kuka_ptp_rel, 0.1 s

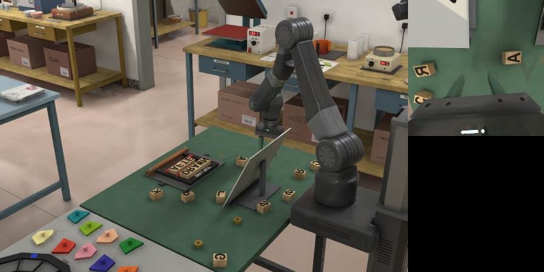R joints 20 42 101 7 39 -121, 433 -188 74, 0 8 -100, 100 9 1, 54. Torso joints 533. Base. Camera -433 1418 1024, 54 -72 -43, -81 -59 -2

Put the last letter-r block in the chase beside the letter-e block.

PTP_REL {A1 2.02, A2 -1.36, A3 3.66, A4 0.66, A5 -2.01, A6 -2.87}
